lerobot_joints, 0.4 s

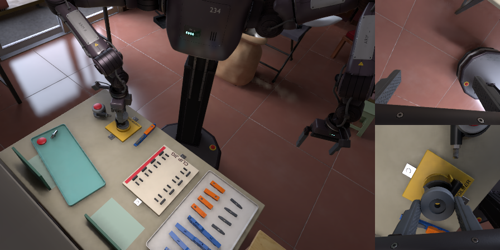R joints 84 67 -111 125 -69 -17 44, 329 -257 91, 0 0 -100, -98 -19 0, 51. L joints -5 123 -27 111 -49 21 112, 345 503 201, 0 0 -100, 0 -100 0, 110. Torso joints 796. Base. Camera 973 91 908, -64 -7 -77, -23 97 10
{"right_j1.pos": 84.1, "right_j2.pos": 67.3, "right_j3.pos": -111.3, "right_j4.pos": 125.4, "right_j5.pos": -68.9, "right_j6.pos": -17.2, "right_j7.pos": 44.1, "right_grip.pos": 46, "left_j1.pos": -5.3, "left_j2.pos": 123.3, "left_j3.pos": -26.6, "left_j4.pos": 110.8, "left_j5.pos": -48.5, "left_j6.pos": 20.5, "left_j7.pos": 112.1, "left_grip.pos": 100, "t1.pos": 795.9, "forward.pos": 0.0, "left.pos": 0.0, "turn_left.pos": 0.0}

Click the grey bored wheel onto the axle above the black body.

{"right_j1.pos": 83.2, "right_j2.pos": 67.2, "right_j3.pos": -111.6, "right_j4.pos": 124.6, "right_j5.pos": -67.6, "right_j6.pos": -17.9, "right_j7.pos": 43.1, "right_grip.pos": 36, "left_j1.pos": -5.3, "left_j2.pos": 123.3, "left_j3.pos": -26.6, "left_j4.pos": 110.8, "left_j5.pos": -48.5, "left_j6.pos": 20.5, "left_j7.pos": 112.1, "left_grip.pos": 100, "t1.pos": 795.9, "forward.pos": 0.0, "left.pos": 0.0, "turn_left.pos": 0.0}
